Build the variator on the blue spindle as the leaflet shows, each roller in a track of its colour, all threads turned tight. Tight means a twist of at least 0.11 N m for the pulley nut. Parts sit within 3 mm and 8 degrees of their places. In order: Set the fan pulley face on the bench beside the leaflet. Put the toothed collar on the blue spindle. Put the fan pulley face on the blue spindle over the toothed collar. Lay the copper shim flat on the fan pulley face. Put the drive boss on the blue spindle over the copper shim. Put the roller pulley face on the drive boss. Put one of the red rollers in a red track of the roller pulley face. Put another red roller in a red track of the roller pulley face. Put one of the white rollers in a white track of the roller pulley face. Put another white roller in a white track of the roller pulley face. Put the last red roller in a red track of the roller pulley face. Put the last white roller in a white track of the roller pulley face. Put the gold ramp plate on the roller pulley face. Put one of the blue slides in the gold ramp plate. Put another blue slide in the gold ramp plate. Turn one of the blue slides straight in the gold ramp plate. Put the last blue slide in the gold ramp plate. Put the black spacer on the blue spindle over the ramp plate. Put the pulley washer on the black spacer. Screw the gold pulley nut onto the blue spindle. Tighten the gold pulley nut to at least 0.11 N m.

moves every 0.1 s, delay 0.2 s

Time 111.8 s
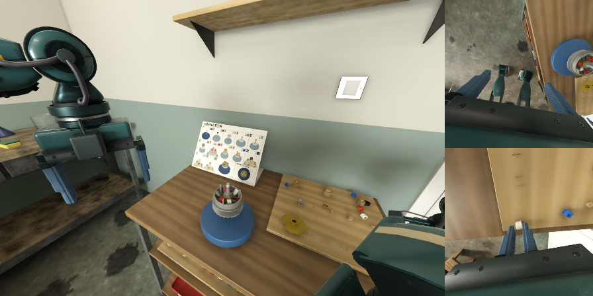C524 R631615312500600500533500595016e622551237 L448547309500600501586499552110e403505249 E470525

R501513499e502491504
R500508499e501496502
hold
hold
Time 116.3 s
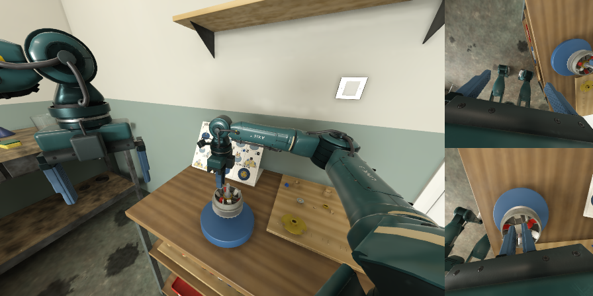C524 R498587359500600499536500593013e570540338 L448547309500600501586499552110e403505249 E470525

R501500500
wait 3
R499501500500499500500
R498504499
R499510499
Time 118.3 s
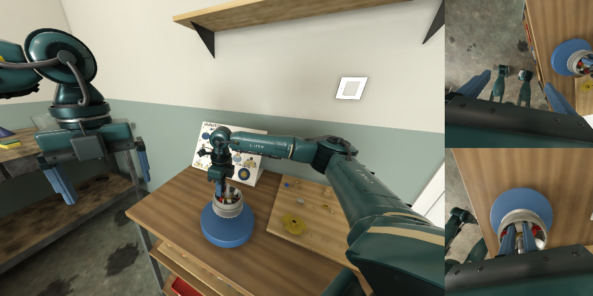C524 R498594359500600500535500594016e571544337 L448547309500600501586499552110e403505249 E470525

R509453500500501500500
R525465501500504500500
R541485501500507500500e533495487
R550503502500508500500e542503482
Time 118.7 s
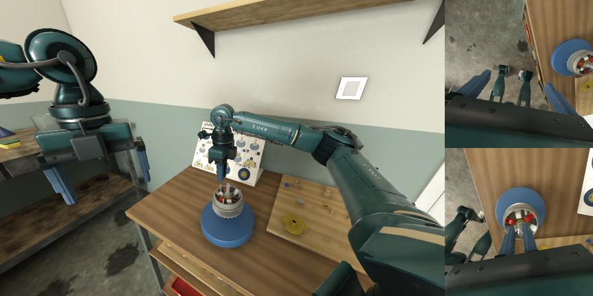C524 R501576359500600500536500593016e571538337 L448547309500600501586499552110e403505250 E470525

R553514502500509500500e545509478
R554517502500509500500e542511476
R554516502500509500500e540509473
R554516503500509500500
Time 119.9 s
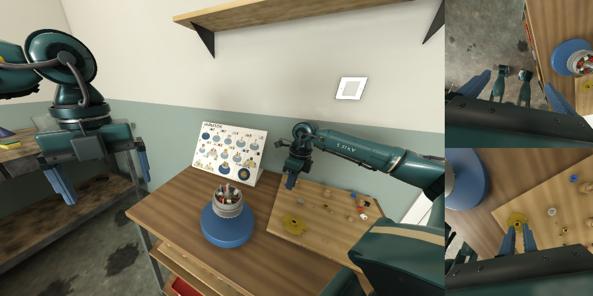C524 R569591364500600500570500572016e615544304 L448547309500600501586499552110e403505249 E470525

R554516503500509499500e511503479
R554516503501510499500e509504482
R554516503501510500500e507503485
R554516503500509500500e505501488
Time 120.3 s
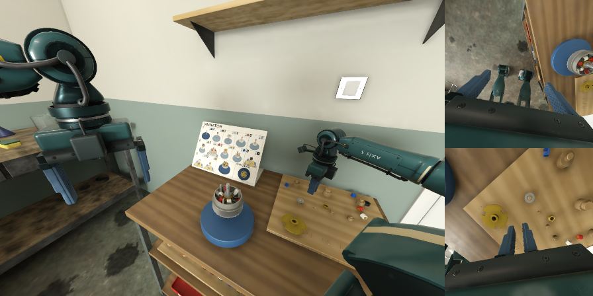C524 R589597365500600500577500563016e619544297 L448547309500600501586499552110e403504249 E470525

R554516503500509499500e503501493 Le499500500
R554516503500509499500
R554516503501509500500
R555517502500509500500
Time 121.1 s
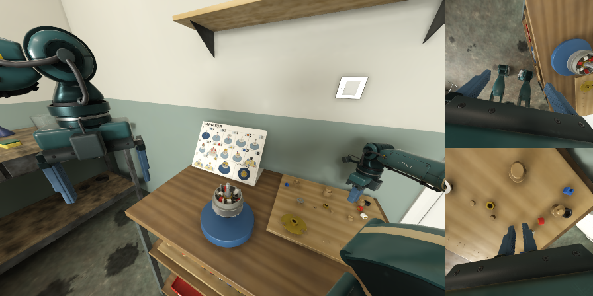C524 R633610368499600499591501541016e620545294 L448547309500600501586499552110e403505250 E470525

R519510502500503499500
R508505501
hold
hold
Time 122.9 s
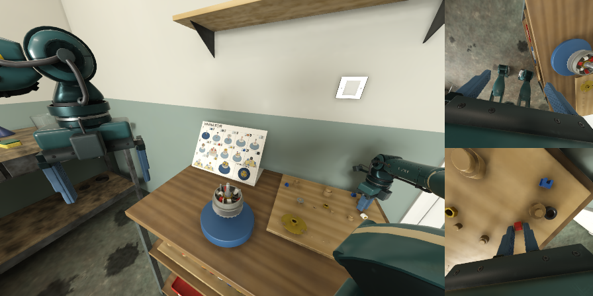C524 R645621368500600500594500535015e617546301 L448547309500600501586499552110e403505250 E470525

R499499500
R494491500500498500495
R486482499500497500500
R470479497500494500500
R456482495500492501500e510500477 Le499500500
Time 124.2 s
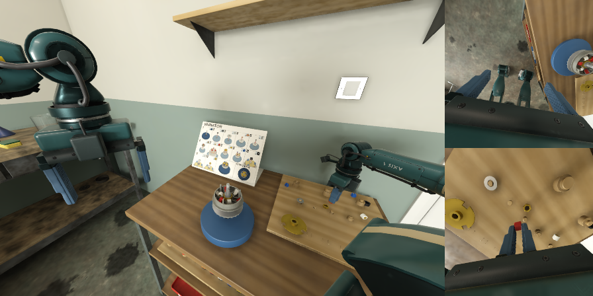C524 R604606364500600500581500559013e622545290 L448547309500600501586499552110e403505250 E470525

R447485495499490501500e494502516
R447485495500490501500e492501518
R447485496500490500500e490499522
R447486495500490500500
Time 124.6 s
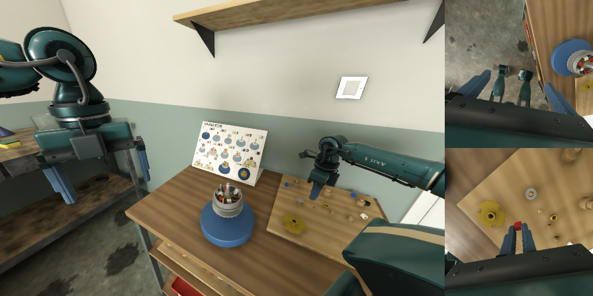C524 R582599361500600500572500570013e619545296 L448547309500600501586499552110e403505250 E470525

R447486495499490501500
R448485495499490501500
R448485495500490500500
R448485495500491500500
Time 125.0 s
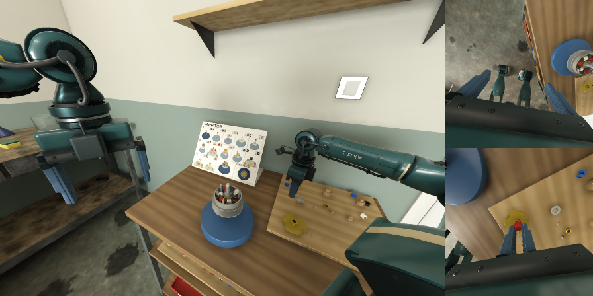C524 R563594359500600500563500578013e615545304 L448547309500600501586499552110e403505250 E470525

R447485495500490500500e472494531
R447485496500490500500e470491531
R448485496500490500500
R449487496500491500500
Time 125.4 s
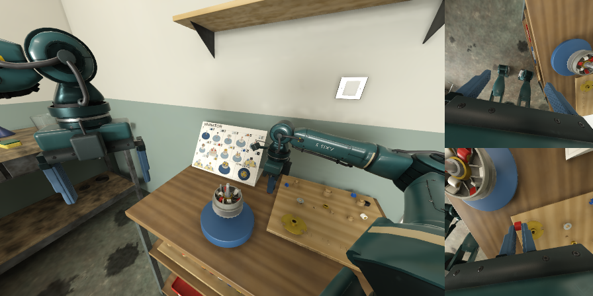C524 R541588357500600500551500586013e605543317 L448547309500600501586499552110e403505250 E470525

R451492495500491501500
R457500496500492501500
R473511498500495500500
R490519500
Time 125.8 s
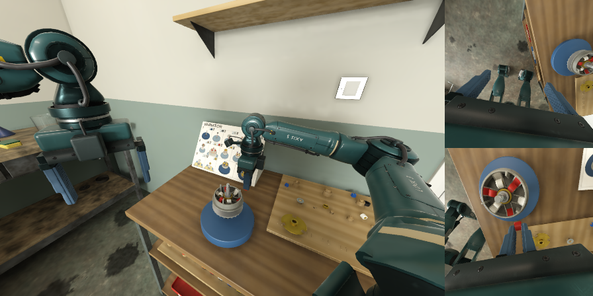C524 R517583354500600500537500593013e587540331 L448547309500600501586499552110e403505250 E470525

R500515500
hold
hold
hold
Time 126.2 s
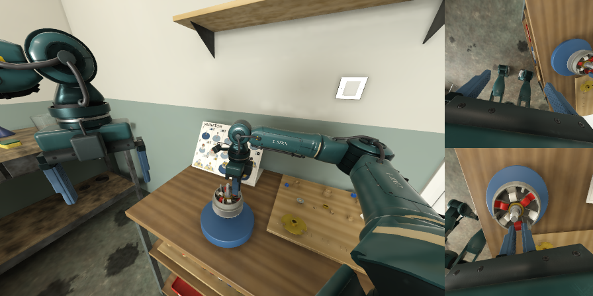C524 R512588354500600500534500594013e585542332 L448547309500600501586499552110e403505250 E470525

hold
R501502500500501500500
R501505501499502500500
R500511501
R500515500
R500515500
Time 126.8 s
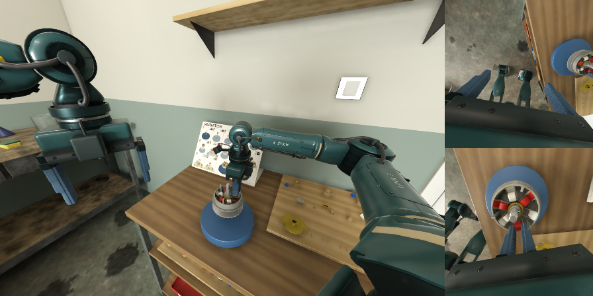C524 R513589354500600500536500593013e585542332 L448547309500600501586499552110e403505250 E470525

R500512500
R500506500
hold
R500500500
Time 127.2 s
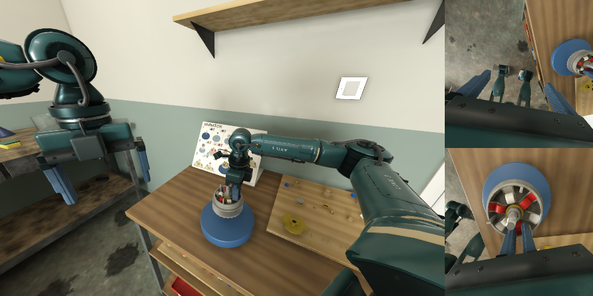C524 R513595354500600499536501593013e585544332 L448547309500600501586499552110e403505250 E470525

hold
hold
R500500500500500500510
R500500500500500500503
R500498500
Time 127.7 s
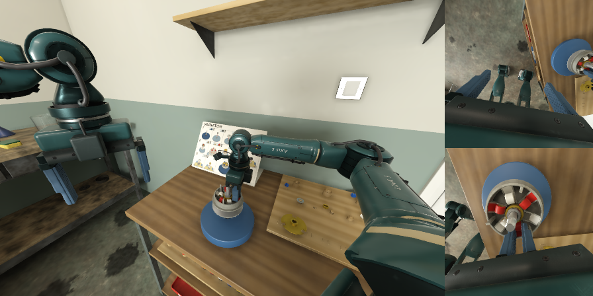C524 R513596354500600500536500593013e585544332 L448547309500600501586499552110e403505250 E470525

R501486501
R503474500500502500500
R516471500501510501500
R532478500501520501500
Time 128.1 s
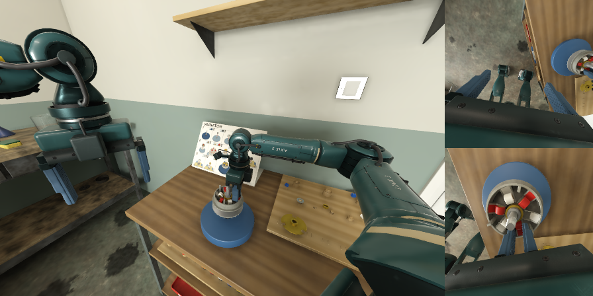C524 R513594354500600499536501593016e585544332 L448547309500600501586499552110e403505250 E470525

R546493501501529502500
R552507502500533502500
R555514502500535501500
R555515502501535501500
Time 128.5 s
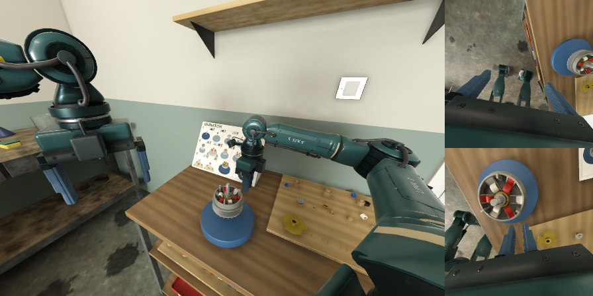C524 R524585355498600502558500581016e595542326 L448547309500600501586499552110e403505250 E470525

R556515502502535501500
R556515502502535501500
R556514502501535500500
R556514502501535500500e520504464 Le500500500
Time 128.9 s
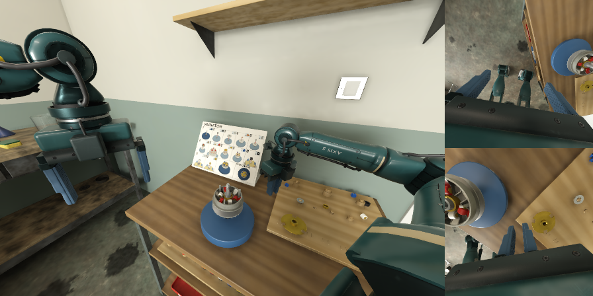C524 R550592356497600505593501537016e614544306 L448547309500600501586499552110e403505250 E470525

R557514502502535500500
R557514502502535500500
R557515501501535499500
R557515502501535499500
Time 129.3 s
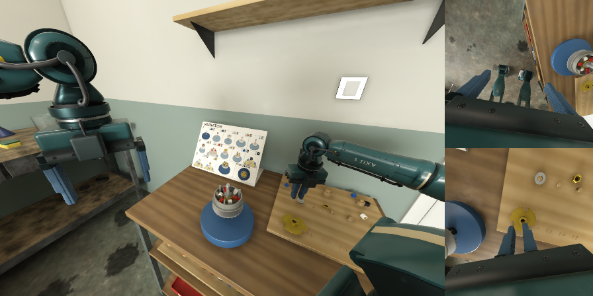C524 R571596357500600508600501493016e620545295 L448547309500600501586499552110e403505250 E470525

R557515502501534498500e506500480
R557514502502534498500e505501484
R557514501502535498500e503502488
R557514501501535498500e502501492 Le500501500
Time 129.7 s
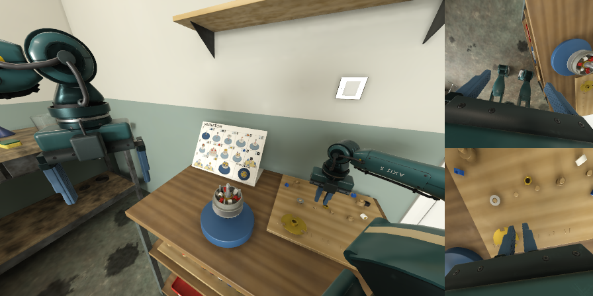C524 R595602358505599509584500446016e624545284 L448547309500600501586499552110e403505250 E470525

R558514501501535498500e501501498 Le500497500
R557514501501534498500e500499502
R555514500500533498500e498499506
R551514500500531498500e496502511
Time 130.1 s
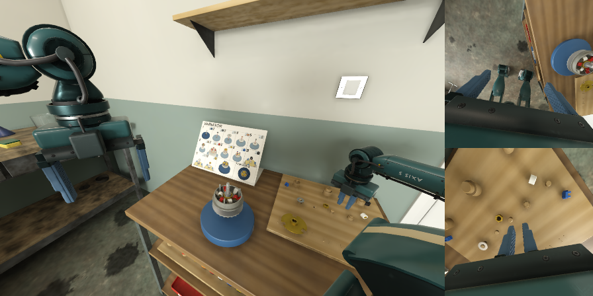C524 R619608359512599507548500412016e625545281 L448546309500600501586499552110e403505250 E470525

R538512501500524498500
R525511500500515498500
R511507500500507499500
hold
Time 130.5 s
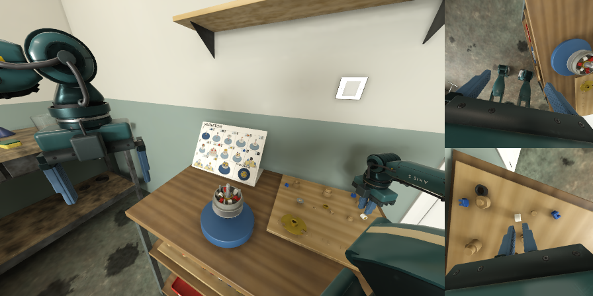C524 R639614359516599501506500400016e624546284 L448547309500600501586499552110e403505250 E470525

hold
hold
R500500500
R500501500500500500506
R500507501
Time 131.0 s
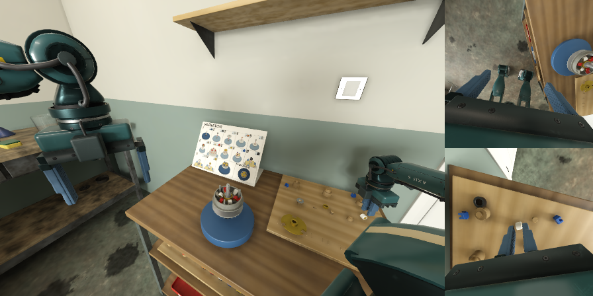C524 R642616359517598500500500400016e623546286 L448547309500600501586499552110e403505250 E470525

R500513502
R500514501
R500512500
R500507500
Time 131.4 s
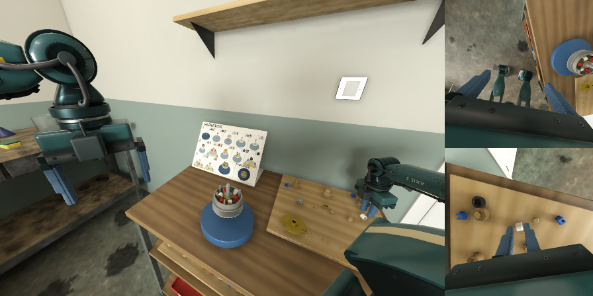C524 R642619360517598500500500400022e623546287 L448547309500600501586499552110e403505250 E470525

hold
R500500500
hold
hold
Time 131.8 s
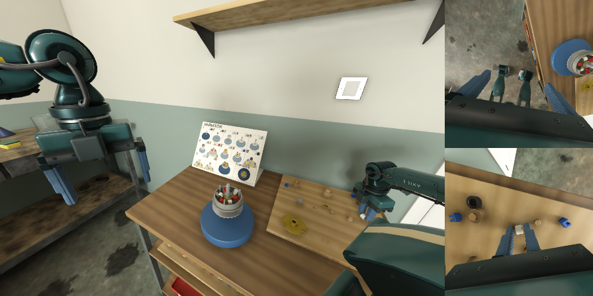C524 R642622360517598500500500400022e623546288 L448547309500600501586499552110e403505250 E470525

R500500500500501500487
hold
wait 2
R496494500500499500500
R490484501500498500494
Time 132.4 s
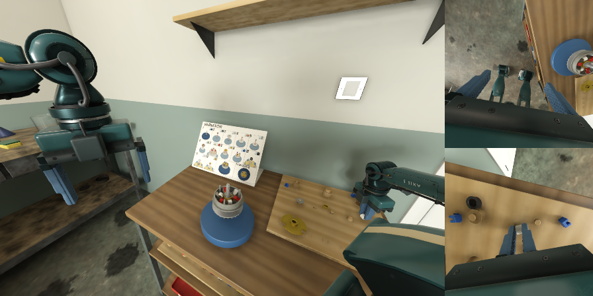C524 R642622360517598500499500400013e623546288 L448547309500600501586499552110e403505250 E470525

R476479501500496501500
R460480501500494502500e502501493
R448483501499492502500e501503497
R444484502499492502500
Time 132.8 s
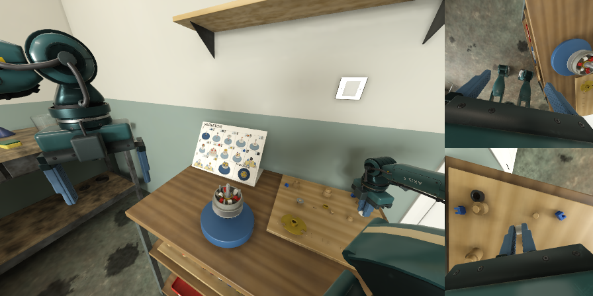C524 R637617360517599501502500400013e623546286 L448547309500600501586499552110e403505250 E470525

R443485502499492503500
R443485502499491503500
R443484502499491503500
R444484502499492502500
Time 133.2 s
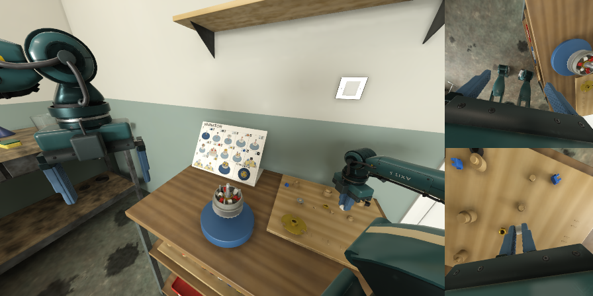C524 R612609360514599502515500401013e623545287 L448547309500600501586499552110e403505250 E470525

R444484502499492502500
R444485502499491503500
R444484502499491503500
R444484502499492502500
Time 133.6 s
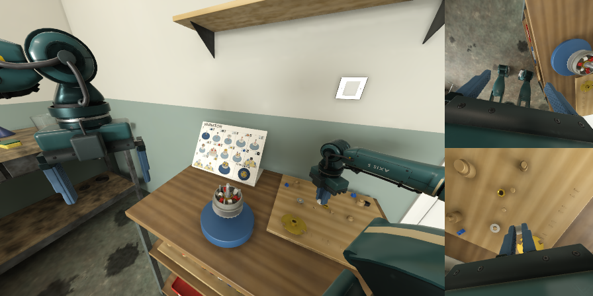C524 R592603361511599502525500403013e621545292 L448547309500600501586499552110e403505250 E470525

R444484502500492502500
R444484502499492503500
R445484502499491502500
R444484502499491502500
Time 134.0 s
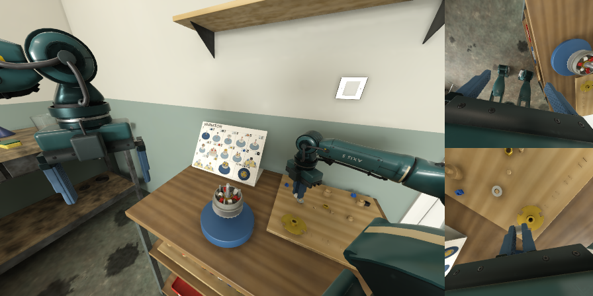C524 R568597361508600503537500407013e615545304 L448547309500600501586499552110e403505250 E470525

R444484502499492502500e472493533 Le500500500
R445484502499492502500e469491532
R445484502499492502500e467490530
R444485502499492502500
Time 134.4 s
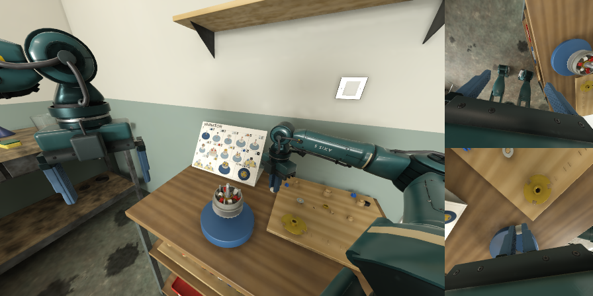C524 R545590361505600502548499412013e605543317 L448547309500600501586499552110e403505250 E470525

R445487502499492502500
R448493502499492502500
R461504501499494502500
R480516501
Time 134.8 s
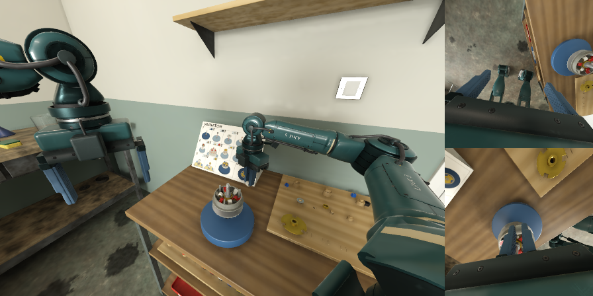C524 R522584362502600501558499418013e589540330 L448547309500600501586499552110e403505250 E470525

R496518500
R501511500
hold
hold
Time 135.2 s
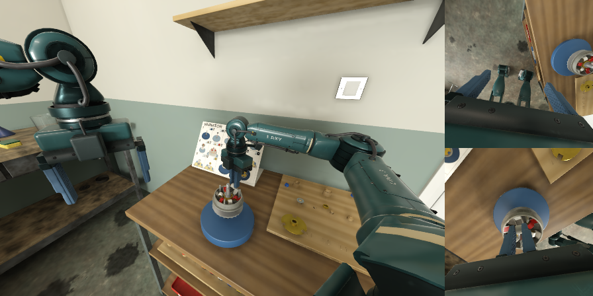C524 R511588362500600500562499422013e581541334 L448547309500600501586499552110e403505250 E470525

hold
hold
R500501501500494500500
R499503501500490500500
R499509500500492500500
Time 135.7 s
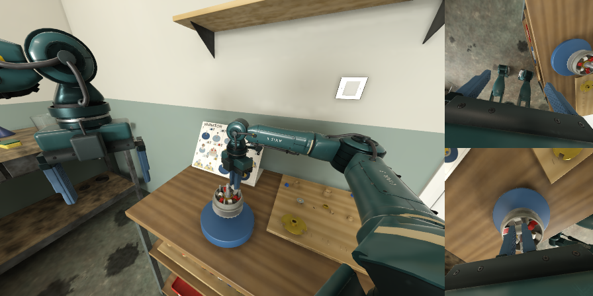C524 R512589362500600500562500421013e582541333 L448547309500600501586499552110e403505250 E470525

R499515500
R500516500
R500512500
R500506500
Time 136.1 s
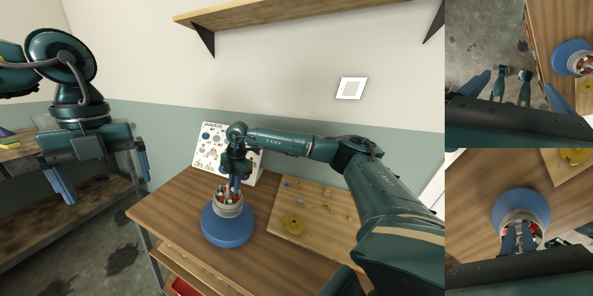C524 R511592362500600500569500428013e581542334 L448547309500600501586499552110e403505250 E470525

hold
hold
hold
R500500500500500500510
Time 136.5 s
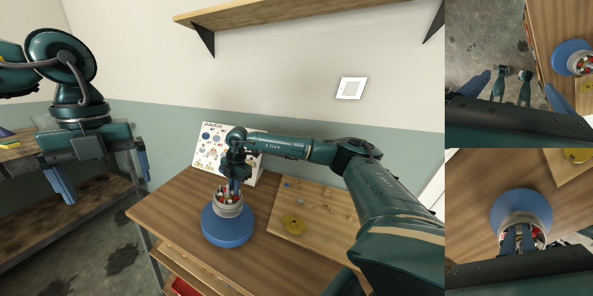C524 R511596362500600500569500428013e581543334 L448547309500600501586499552110e403505250 E470525

R500500500500500500503
R500493500
R500480500
R508473499501492500500
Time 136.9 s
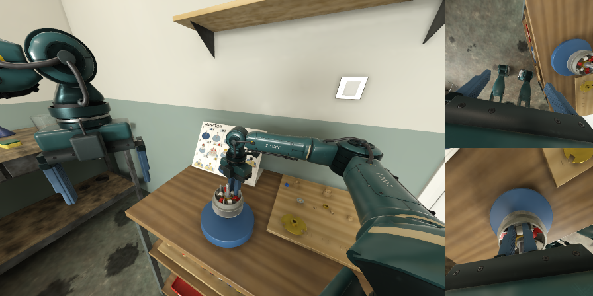C524 R511596362500600500569500428016e581543334 L448547309500600501586499552110e403505250 E470525

R522477496503479500500
R536492493504467500500e533498481
R545510492505459499500e540503474
R548522491505455500500e544507467
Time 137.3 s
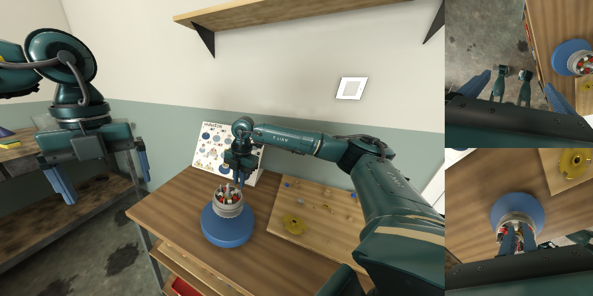C524 R517586361500600502582501442016e585541332 L448547309500600501586499552110e403505250 E470525

R549525491505454500500
R548525491505454501500
R547525490505453502500
R547524490505453503500
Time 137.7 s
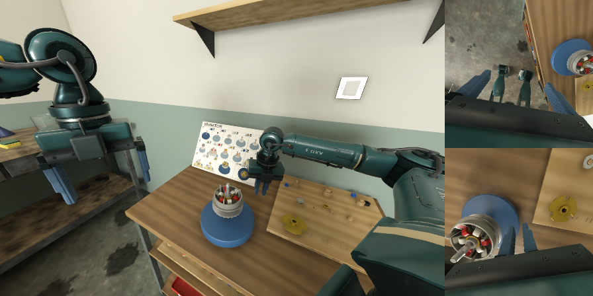C524 R537595358497600508600503502016e603543319 L448547309500600501586499552110e403505250 E470525

R548524490505454503500
R546524490504455503500
R543524491503458504500
R533524493502467503500e510501477
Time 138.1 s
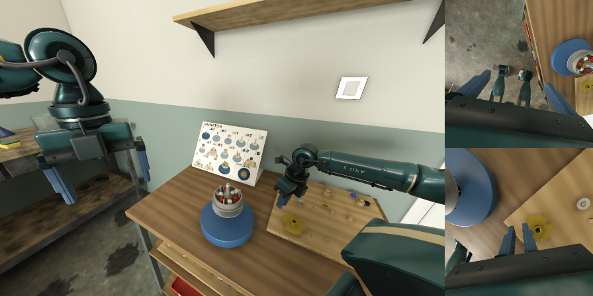C524 R557605354488599508577504563016e617545300 L448547309500600501586499552110e403505250 E470525

R520524496502480502500
R508518498501491500500
R503509500
hold
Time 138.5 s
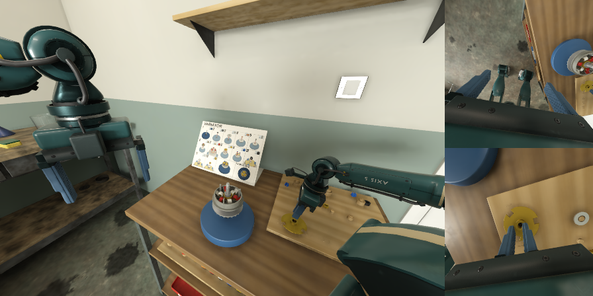C524 R569614352481598503546506588016e622544290 L448546309500600501586499552110e403505249 E470525

R500500500500500500500
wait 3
R500500500500500500518
hold
hold
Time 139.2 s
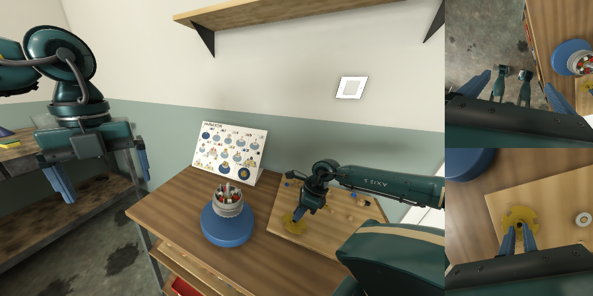C524 R569615352482598503545506589016e622544290 L448546309500600501586499552110e403505250 E470525

hold
hold
hold
R500504500501500499500
R499511500504500498500
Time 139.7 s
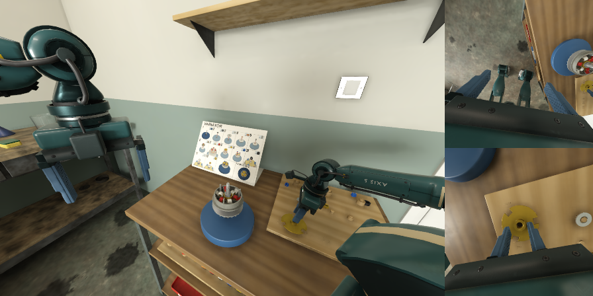C524 R569615352482598503545506589034e622544290 L448546309500600501586499552110e403505250 E470525

R499516500505500497500
R500516500
R500512499
R500506500
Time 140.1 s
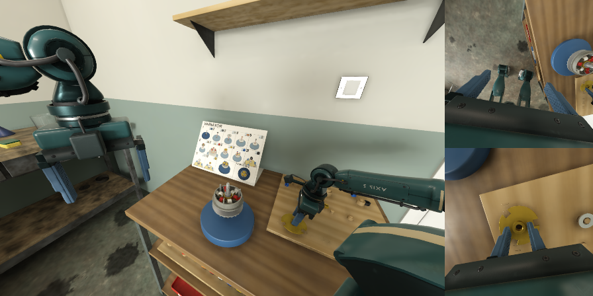C524 R569620352484598508545500589034e622544290 L448546309500600501586499552110e403505250 E470525

R500502500
hold
hold
R500500500500500500480
hold
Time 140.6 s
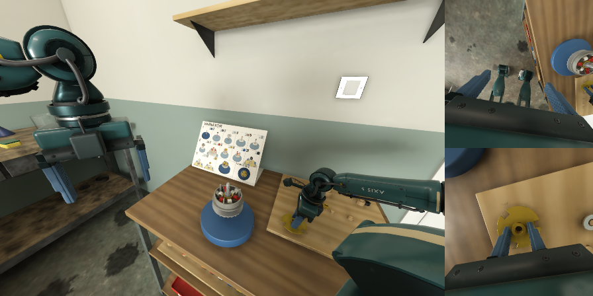C524 R569623352484598508545500589034e622544291 L448546309500600501586499552110e403505250 E470525

hold
hold
R498493500500501500500
R494482500500503500500
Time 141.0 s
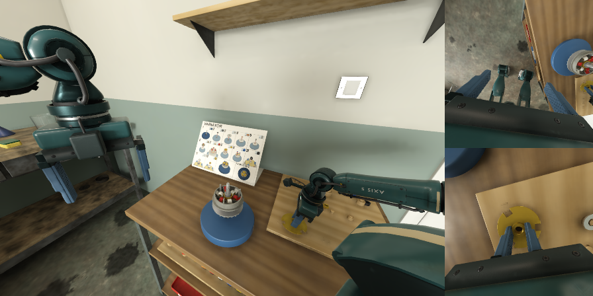C524 R569623352484598508545500589024e622544291 L448546309500600501586499552110e403505250 E470525

R484470500500508500500
R471464499499515500500
R461462499499520500500
R457462499499522500500
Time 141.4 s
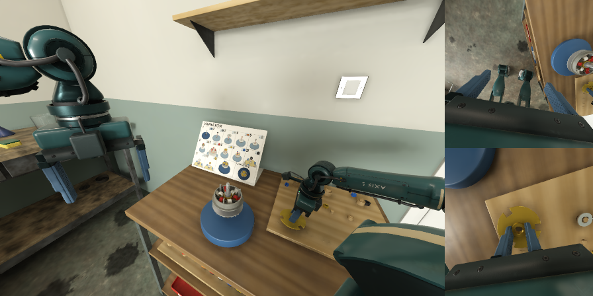C524 R563612351486598510556500583024e621544292 L448546309500600501586499552110e403505250 E470525

R457463500499522500500
R458463500499522500500
R459463499499522500500
R459462499499522500500e473494538
